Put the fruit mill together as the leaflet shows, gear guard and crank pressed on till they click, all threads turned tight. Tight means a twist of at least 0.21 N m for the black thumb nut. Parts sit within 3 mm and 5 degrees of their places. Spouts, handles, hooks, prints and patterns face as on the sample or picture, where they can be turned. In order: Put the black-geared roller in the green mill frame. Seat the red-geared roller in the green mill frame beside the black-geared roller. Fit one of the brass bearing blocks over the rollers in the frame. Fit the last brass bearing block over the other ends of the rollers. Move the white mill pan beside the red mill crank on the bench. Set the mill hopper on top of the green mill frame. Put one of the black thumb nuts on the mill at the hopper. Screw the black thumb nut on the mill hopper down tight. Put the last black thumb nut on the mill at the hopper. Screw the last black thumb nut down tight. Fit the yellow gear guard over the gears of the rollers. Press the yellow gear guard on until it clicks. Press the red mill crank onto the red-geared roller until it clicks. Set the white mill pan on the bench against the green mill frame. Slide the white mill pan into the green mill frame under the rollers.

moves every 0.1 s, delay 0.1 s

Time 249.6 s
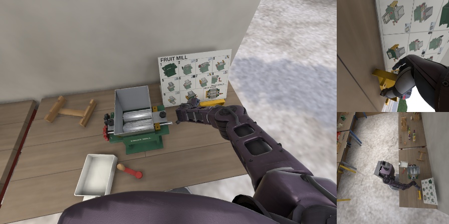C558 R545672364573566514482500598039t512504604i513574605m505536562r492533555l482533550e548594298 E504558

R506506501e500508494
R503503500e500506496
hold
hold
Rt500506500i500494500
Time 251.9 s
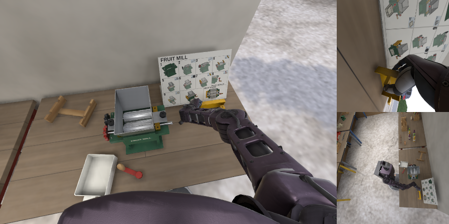C558 R548673364573566514481500598024t512515604i513566605m505537554r492534551l482533545e549596297 E504558

R499459499r500501498l500501499
R499449498501496499500t503526493i502471492m500501499r500501498
R500443497501492498500t503531490i502468489r500501498l500501499e537461509
R497438496501488497500t504535488i503464487l500501499e536456507
R493437494501486497500t504539485i505461484r500501499e532456504
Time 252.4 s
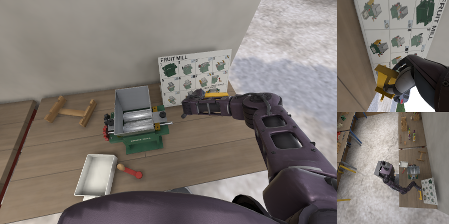C558 R548650364573566520474499597025t513514604i511566605m505538553r492535548l482535543e565582301 E504558

R488436493502485497500t504542482i508458481e528458501
R486436493502486497500e522459500
R485436493502486496500r500501499e518459499
R484437493501487496500e514461498
R483437493502487497500e513462496
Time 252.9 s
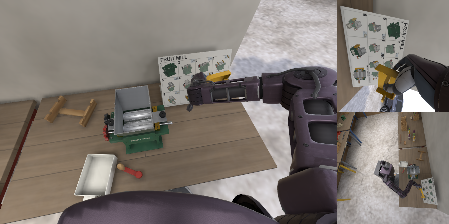C558 R542619362568561540451498587025t514515604i512566605m505538553r492536547l482535542e578561302 E504558

R484438494502488497500
R486442494501489497500e508463494
R489448495501491498500e507466493
R492460496501493499500
R496473497501496499500t502541483i507456481
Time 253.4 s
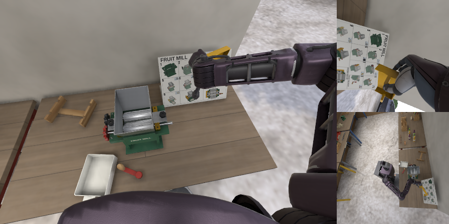C558 R535591360562558554435498576025t514515604i512567605m505538553r492536547l482535542e583543299 E504558

R498486498500498499500
hold
hold
R499499500
hold
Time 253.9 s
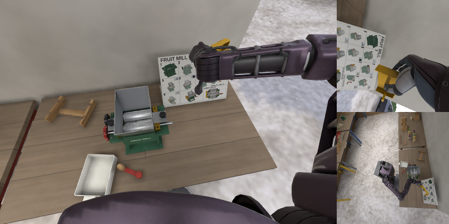C558 R535586359560557555433499574025t511515604i513567605m505538553r492536547l482535542e585539298 E504558

hold
hold
B499500503
B496500511
B492501522
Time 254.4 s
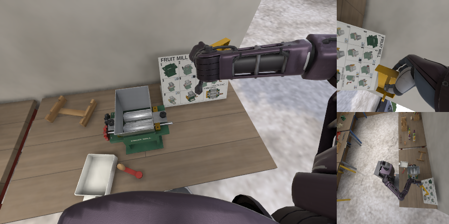C558 R535586359560557555433499575024t511515604i513567605m505538553r492536547l482535542e585539297 E504558

B488501534
B485501545
B482501555
B479502563
B476502570
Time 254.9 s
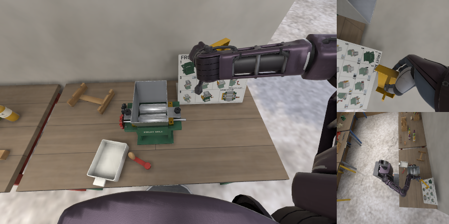C558 R535586359560557555433499575024t511515604i513567605m505538553r492536547l482535542e587539297 E504558

Rt506540483 B474501575
B473501578
R499499498 B473501580
B473501580
B474501577
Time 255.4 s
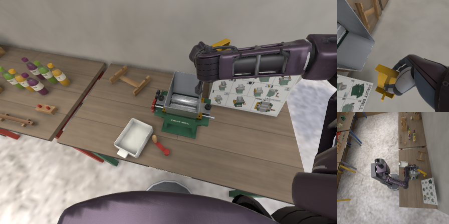C558 R535586359561557555433499575025t512515604i513567605m505538553r492536547l482535542e587539296 E504558

B476502572
B478502566
B480501560
B482501551
B486501540
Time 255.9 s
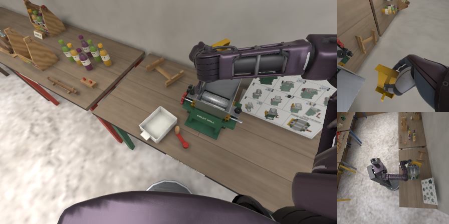C558 R535586359561557555433499575025t512515604i513567605m505538553r492536547l482535542e587539297 E504558

B490501529
B494501518
hold
hold
hold
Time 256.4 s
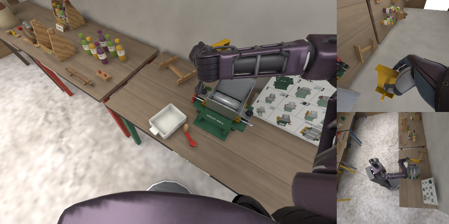C558 R535586359561557555433499575025t512515604i513567605m505538553r492536547l482535542e585539298 E504558

hold
hold
R499507499501498499500
R498518500502495498500
R492531500503492498500
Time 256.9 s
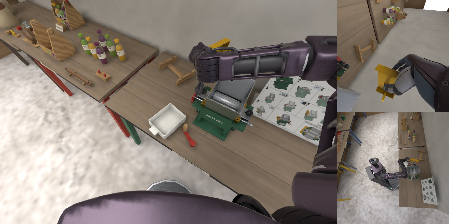C558 R535588360560557557432499573025t512515604i513567605m505538553r492536547l482535542e585540298 E504558

R485541500503491498500
R482551499503490497500
R483556497503491497500t504538485i506459483e489535507
R490559494503492498500t503531489i504465488e491537503
R497560492503493498500t503535487i505461485e495539498
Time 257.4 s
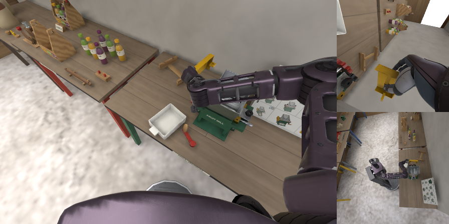C558 R528611360553551568422498562025t512515604i513567605m505538553r492536547l482535542e582554300 E504558

R504556490502494498500t504539484i504458482e499537494
R508547491502495499500t507541482i500457480e501530492
R508535492i503456480
R505523494t508534488i503462486
R502511497t507526493i502470492m500501499r500500499
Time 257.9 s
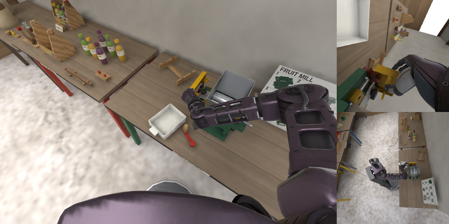C558 R531635356548548573417498556024t511515604i514567605m505538553r492536547l482535542e581571298 E504558

Rt505519496i502477495
Rt501520496m500500499
R499499499t500521495i500478495
hold
hold
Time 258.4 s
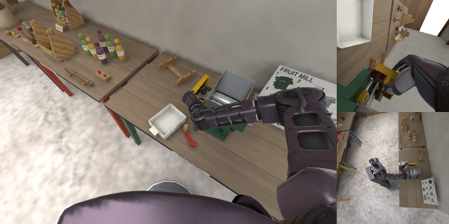C558 R531637356548548573417498556026t515513604i512566605m505538552r492536546l482535542e581573297 E504558

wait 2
Rt499521495m500500501r500500501
hold
R500499499
hold
R499499499
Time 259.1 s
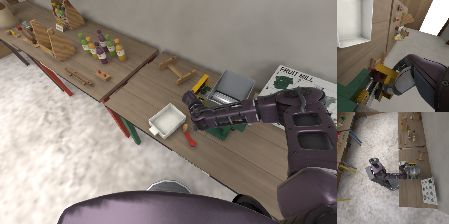C558 R532637356548548573417498556026t514513604i512566605m505538552r492536547l482535542e581573297 E504558

Rt499522495
hold
R499499500501499498500
R498500500501498495500
R498501501502498493500e498504500
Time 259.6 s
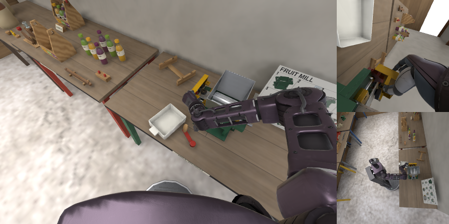C558 R532637356548547574417499555026t512513604i512566605m505538552r492536547l482535542e581573297 E504558

R497501501502498493500
R498501500501499495500e500506498
hold
R499500499500500499500
hold
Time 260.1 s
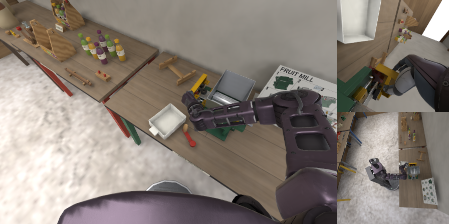C558 R531637357550542575416505554026t512513604i512566605m505538552r492536547l482535542e580575297 E504558

hold
hold
R500504499502500499500
R501509498504501499500t499521495i503478495e499514495
R501512497505501499500e499520492
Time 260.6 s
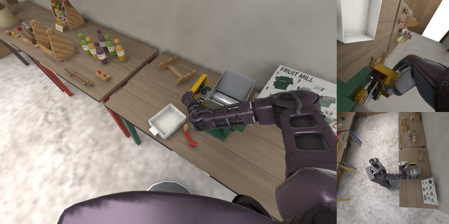C558 R531638357551541576416505553026t512513604i512566605m505538552r492536547l482535542e580575297 E504558

R501513497505501499500e499520491
R501512498t502526494i504474494
R500511498502500499500t503530492i504470491
R499510498t504534489i504466488
R500510499t505537487i504462485
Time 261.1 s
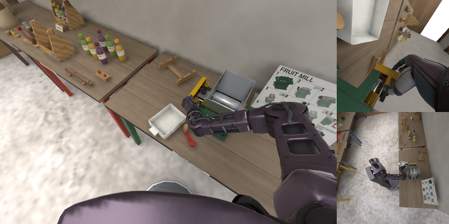C558 R532644356552536578416503555026t511514604i514566605m505538552r492536547l482535542e579583294 E504558

R500509499t505540484i504459482
R500507499t506542482i504457480
R499505499
hold
hold
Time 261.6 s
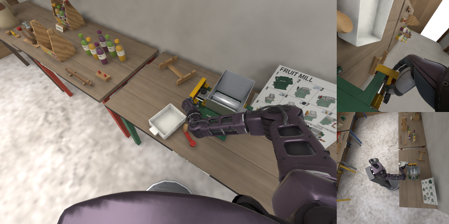C558 R532647357552535578416502555025t508515604i512567605m505538552r492536547l482535542e578586294 E504558

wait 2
R499499499
R499494499t510540483
R499490500
R498487500
R499486499
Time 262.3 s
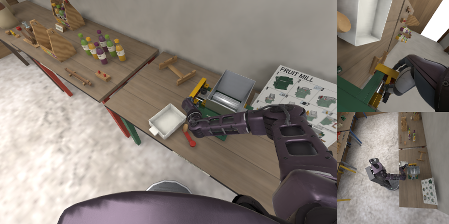C558 R532645356552536578416503555025t512515604i513567605m505538552r492536547l482535542e578585293 E504558

R499488499
hold
R499497500
hold
hold
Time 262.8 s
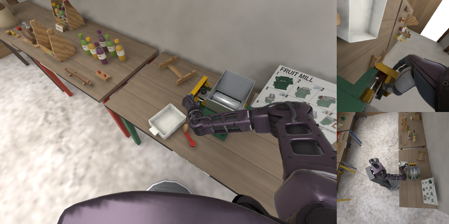C558 R532641356552535578416503555025t514515604i513567605m505538552r492536547l482535542e580582294 E504558

R498499499
hold
hold
R500504499503500499500t503540483
R500509499504500497500
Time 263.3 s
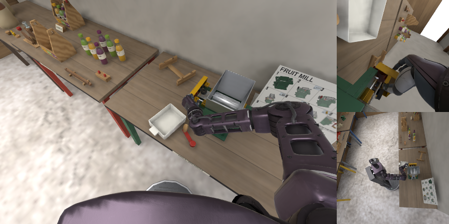C558 R532641356552535578416503555025t514515604i513567605m505538552r492536547l482535542e580582294 E504558

R500512499e496514495
R499512499502499499500e498513494
R500511499e499511494
R500509499
R499505499
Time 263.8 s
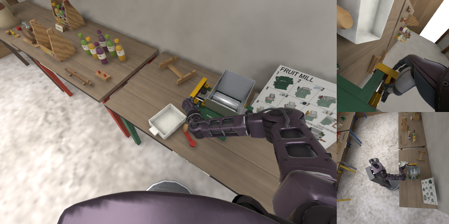C558 R533646356552531579416503554025t513515604i513567605m505538552r492536547l482535542e579588292 E504558

R499502499
hold
hold
hold
R499495500
R499490500
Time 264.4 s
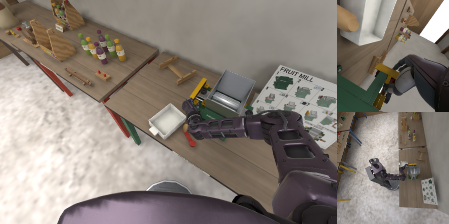C558 R533647356552531580416503554025t513515604i513567605m505538552r492536547l482535542e578589291 E504558

R499487499
R499486499
R499487499
R498489499
R499493500
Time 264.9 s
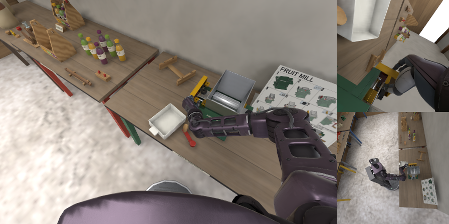C558 R533642356552531580416503554025t513515604i513567605m505538552r492536547l482535542e580586292 E504558

hold
hold
hold
hold
R498504499500501501500t503540483
